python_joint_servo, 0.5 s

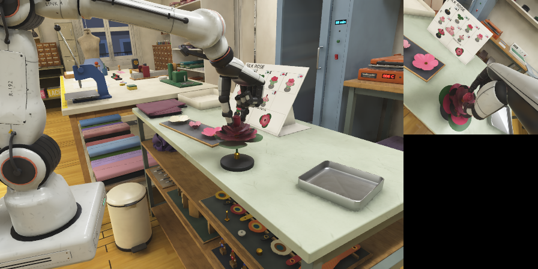R joints 1 3 102 10 52 -53, 630 70 162, -2 1 -100, 90 44 -1, 17, tips 21 39 177, 22 94 178, 9 62 105, -14 57 94, -30 56 85. Torso joints 405. Base. Camera 364 -680 398, 19 92 -34, 97 -22 -6
arm.servo_j([0.023, 0.055, 1.785, 0.182, 0.905, -0.930])
arm.gripper.move(0.017)
arm.move_thumb(0.021, 0.039, 0.177)
arm.move_index(0.022, 0.094, 0.178)
arm.move_middle(0.009, 0.062, 0.105)
arm.move_ring(-0.014, 0.057, 0.094)
arm.move_little(-0.030, 0.056, 0.085)
torso.move(0.405)
base.move(0.000, 0.000, 0.000)

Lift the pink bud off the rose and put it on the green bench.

arm.servo_j([-0.119, -0.011, 1.859, -0.346, 0.776, 0.047])
arm.move_index(0.022, 0.093, 0.178)
arm.move_middle(0.009, 0.061, 0.105)
arm.move_little(-0.030, 0.056, 0.084)
